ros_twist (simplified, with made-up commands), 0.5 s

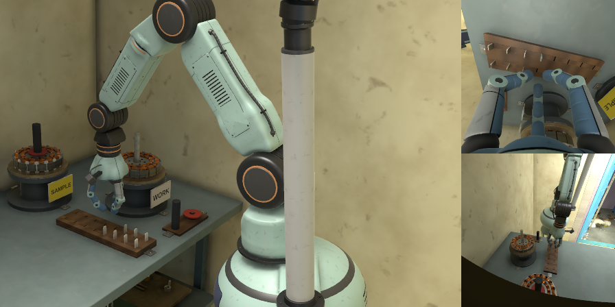R 382 -206 92, -1 -3 -100, 72 -69 1, 19, tips 0 -18 146, 15 9 146, -15 9 146. Base. Camera 6 1157 806, 5 -93 -37, -99 -8 7

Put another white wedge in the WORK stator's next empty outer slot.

twist: {linear: {x: 0.012, y: 0.021, z: -0.098}, angular: {x: 0.05, y: -0.02, z: -0.41}}
gripper: {position: 0.019}
thumb: {thumb_x: 0.000, thumb_y: 0.000, thumb_z: 0.000}
index: {index_x: 0.000, index_y: 0.000, index_z: 0.000}
middle: {middle_x: 0.000, middle_y: 0.000, middle_z: 0.000}
cmd_vel: {linear: {x: 0.000, y: 0.000}, angular: {z: 0.000}}
